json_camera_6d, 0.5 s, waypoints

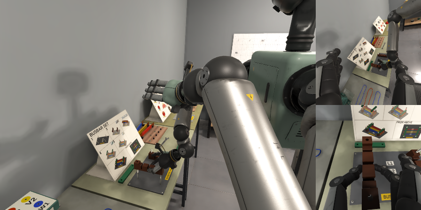R -35 327 958, -71 51 49, 33 -38 86, 21, tips 0 -20 144, 23 78 145, 0 18 146, -23 86 142. L 35 -20 607, -24 8 97, 90 39 19, 126, tips 0 76 145, 23 -74 147, 0 -74 147, -23 -74 147. Base. Camera 1548, 1 -95 -31
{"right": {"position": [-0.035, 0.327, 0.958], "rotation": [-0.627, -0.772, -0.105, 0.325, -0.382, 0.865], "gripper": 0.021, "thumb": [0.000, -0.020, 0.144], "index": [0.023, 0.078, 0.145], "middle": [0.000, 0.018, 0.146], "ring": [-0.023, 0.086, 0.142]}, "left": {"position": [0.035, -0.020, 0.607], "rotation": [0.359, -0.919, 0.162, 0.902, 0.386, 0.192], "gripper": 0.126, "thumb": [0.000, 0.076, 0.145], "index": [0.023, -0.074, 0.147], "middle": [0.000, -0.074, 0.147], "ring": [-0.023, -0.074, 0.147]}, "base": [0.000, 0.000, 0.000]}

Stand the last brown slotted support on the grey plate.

{"right": {"position": [-0.035, 0.336, 0.961], "rotation": [-0.622, -0.776, -0.108, 0.325, -0.381, 0.866], "gripper": 0.006, "thumb": [0.000, 0.009, 0.129], "index": [0.023, 0.078, 0.145], "middle": [0.000, -0.026, 0.117], "ring": [-0.023, 0.087, 0.142]}, "left": {"position": [0.035, -0.020, 0.607], "rotation": [0.359, -0.919, 0.162, 0.902, 0.386, 0.192], "gripper": 0.126, "thumb": [0.000, 0.076, 0.145], "index": [0.023, -0.074, 0.147], "middle": [0.000, -0.074, 0.147], "ring": [-0.023, -0.074, 0.147]}, "base": [0.000, 0.000, 0.000]}
